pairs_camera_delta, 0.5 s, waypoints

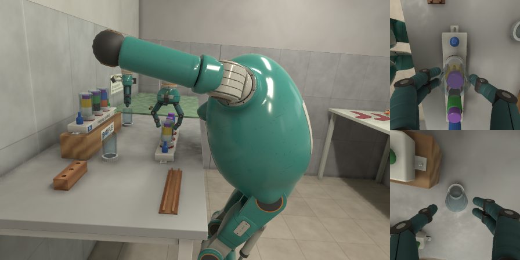R -363 -147 1336, -7 96 28, -24 -29 93, 66, tips 0 -42 146, 12 41 147, -12 41 147. L -111 -22 996, -7 96 28, -100 -8 3, 53, tips 0 35 145, 12 -34 147, -12 -35 146. Base. Camera 386, 7 -96 -28

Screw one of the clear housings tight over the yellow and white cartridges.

R: position x=+0 y=+1 z=+0 grip=+1 thumb thumb_x=+0 thumb_y=+0 thumb_z=+0 index index_x=+0 index_y=+1 index_z=+0 middle middle_x=+0 middle_y=+0 middle_z=+0 | L: position x=+1 y=+1 z=-1 rotation rx=+2.3 ry=-31.0 rz=-9.5 thumb thumb_x=+0 thumb_y=+0 thumb_z=+0 index index_x=+0 index_y=+0 index_z=+0 middle middle_x=+0 middle_y=+0 middle_z=+0 | base forward=+0 left=+0 turn_left=+0.0
